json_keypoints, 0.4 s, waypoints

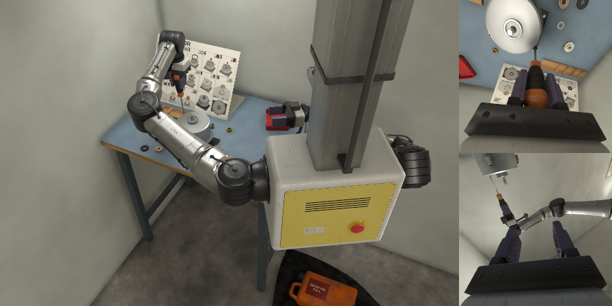R 452 63 1008, -3 100 0, -100 -3 0, 56. L 629 403 1067, 0 0 -100, 42 91 0, 29. Base. Camera -668 272 1922, 72 -3 -69, -8 -100 -4
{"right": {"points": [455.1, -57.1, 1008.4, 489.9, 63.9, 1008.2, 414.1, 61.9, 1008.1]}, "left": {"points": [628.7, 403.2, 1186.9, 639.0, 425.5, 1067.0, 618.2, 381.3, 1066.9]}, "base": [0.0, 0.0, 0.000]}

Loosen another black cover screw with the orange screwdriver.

{"right": {"points": [454.8, -57.2, 1008.2, 489.7, 63.7, 1008.1, 413.9, 61.8, 1008.0]}, "left": {"points": [628.4, 400.8, 1185.0, 617.2, 419.2, 1065.0, 639.1, 382.2, 1065.0]}, "base": [-0.1, 0.0, 0.000]}
